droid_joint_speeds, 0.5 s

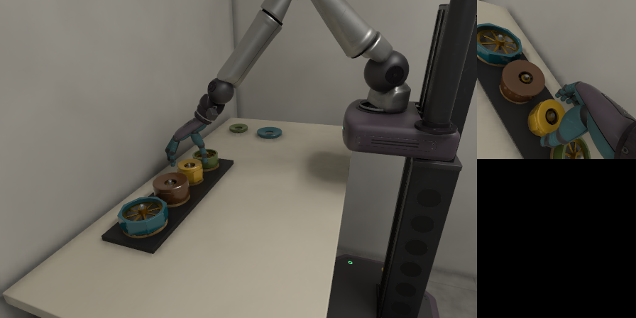R joints -23 46 0 95 54 3 -56, 592 248 86, 0 0 -100, 90 44 0, 84, tips 15 -3 125, 21 96 126, 4 97 126, -13 97 122, -28 97 106. Torso joints 729. Base. Camera 111 988 490, 35 -83 -42, -93 -37 -5

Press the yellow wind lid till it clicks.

[-0.01, 0.00, -0.01, 0.00, 0.00, 0.01, 0.01, 0.29, 0.000, 0.020, 0.000, 0.000, -0.022, 0.000, 0.000, -0.022, 0.000, 0.000, -0.022, 0.000, 0.002, -0.020, 0.006, 0.000, 0.000, 0.000, 0.000]
